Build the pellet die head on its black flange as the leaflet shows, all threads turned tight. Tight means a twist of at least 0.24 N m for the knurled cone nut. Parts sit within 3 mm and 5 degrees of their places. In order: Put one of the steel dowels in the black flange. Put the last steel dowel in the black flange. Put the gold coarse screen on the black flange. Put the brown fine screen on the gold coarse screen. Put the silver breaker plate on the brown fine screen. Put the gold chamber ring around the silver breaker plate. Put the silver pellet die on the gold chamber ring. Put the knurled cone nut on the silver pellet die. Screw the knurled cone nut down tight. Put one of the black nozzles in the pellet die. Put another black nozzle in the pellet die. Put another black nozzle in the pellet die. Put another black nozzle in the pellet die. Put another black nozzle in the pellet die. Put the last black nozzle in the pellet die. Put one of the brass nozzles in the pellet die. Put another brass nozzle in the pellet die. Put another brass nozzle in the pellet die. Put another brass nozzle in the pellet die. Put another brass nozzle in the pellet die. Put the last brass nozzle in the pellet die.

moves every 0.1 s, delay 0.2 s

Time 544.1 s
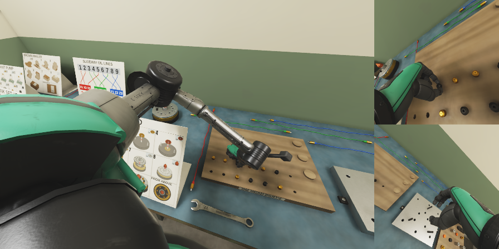C541 R658563287500600500523500597031t515523624i524570625m506570625r490540566l479539560e616549197 L555629338500600500496500400003t515466625i516440626m506456574r490460566l479461560e483541340 E543540

L500494499i502512496m500500497r500500497
L499488501500499500500m500500497l501499497
L496482508m500500497r500500497
L492479518500498500500m500500497r500499497l500500498
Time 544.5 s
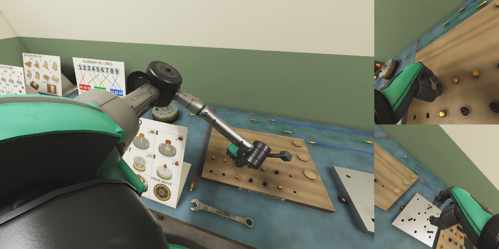C541 R658563287500600500523500597031t515523624i524570625m506570625r490540566l479539560e616549197 L554628338500600500496500400002t515466624i516442625m506456571r490460562l479461557e483541340 E543540

L484481534500496500500t501489497m500500497l500500498e475486506
L477484547500494500500m500500497r500499497l500500498e469487506
L471488555500493500500e464490505
L468489558500493501500m500500497r500499498l500499498e463493503
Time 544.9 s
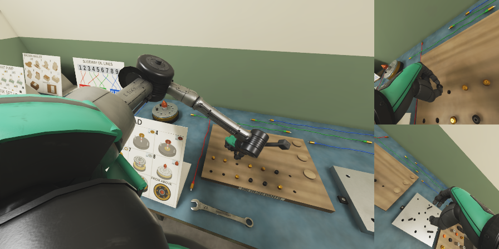C541 R658563287500600500523500597031t515523624i524570625m506570625r490540566l479539560e615549198 L551621345500600500499500400002t515466624i516442625m507456567r490459559l479460554e476536342 E543540

L465490558500493501500e465496501
L464491557501493500500e468496499
L462493555501492500500m500499499r500498499l500499499e471496498
L461493555501492500500
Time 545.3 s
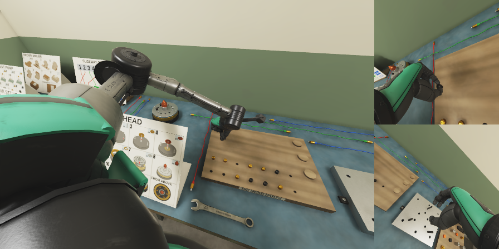C541 R658562287500600500523500597031t515523624i524570625m506570625r490540566l479539560e616548197 L540616365500600500508500400002t515466624i516442625m507456564r490459557l478459552e462533343 E543540

L459495554500493501500
L459494553500493501500
L458494552500493500500
L456496551501492500500e488501498
